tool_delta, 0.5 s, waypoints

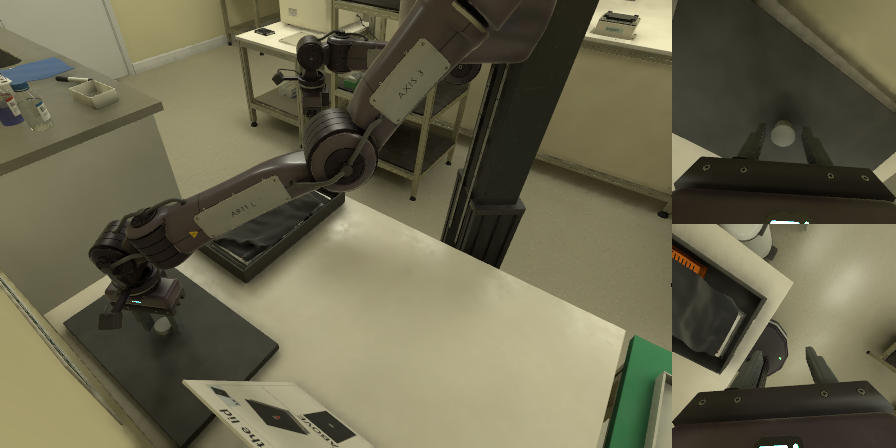R -61 534 978, 1 100 0, -2 0 100, 61. L -321 627 404, 1 100 0, -99 1 14, 51. Base. Camera 671, 0 67 74, 100 0 0

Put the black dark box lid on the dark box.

R500500500 L499500511500500500460 B500500500
